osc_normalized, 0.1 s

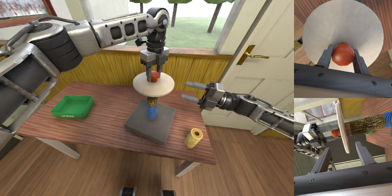R 456 -144 327, 36 93 0, 0 0 -100, 60. L 518 -3 350, 0 0 -100, 64 -77 0, 45. Base. Head 3 44. Camera 122 5 600, 71 4 -70, 6 -100 0

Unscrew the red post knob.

[0.000, 0.000, 0.000, 0.000, 0.000, 0.000, -0.08, 0.000, -0.003, 0.000, 0.000, 0.000, 0.325, 0.37, 0.000, 0.000, 0.000, 0.000, 0.000]
